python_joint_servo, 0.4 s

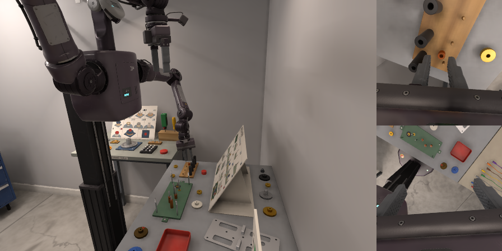R joints 170 31 -122 117 -80 66 125, 334 -136 606, 0 0 -100, 59 -81 -1, 110. L joints 66 70 -122 114 -34 -33 45, 298 307 54, 13 3 -99, -96 -26 -13, 27. Torso joints 937. Base. Camera 579 -796 622, -23 93 -30, 97 22 -5
right.servo_j([2.974, 0.544, -2.126, 2.035, -1.394, 1.144, 2.183])
right.gripper.move(0.110)
left.servo_j([1.152, 1.230, -2.128, 1.996, -0.592, -0.574, 0.793])
left.gripper.move(0.027)
torso.move(0.937)
base.move(0.000, 0.000, 0.000)

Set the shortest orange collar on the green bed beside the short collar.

left.servo_j([1.122, 1.199, -2.132, 1.957, -0.554, -0.571, 0.783])
